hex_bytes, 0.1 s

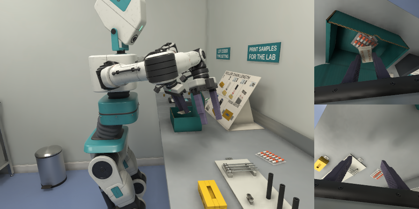R 208 259 751, 19 94 -29, 76 5 65, 88. L 136 302 1049, 39 88 26, -53 -1 84, 36. Base. Camera 389, -1 24 97, 100 4 0

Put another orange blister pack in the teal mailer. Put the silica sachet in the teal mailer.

6EF8BF8AB82F7CF8AC4F283C7F288B800800800BD9800800800
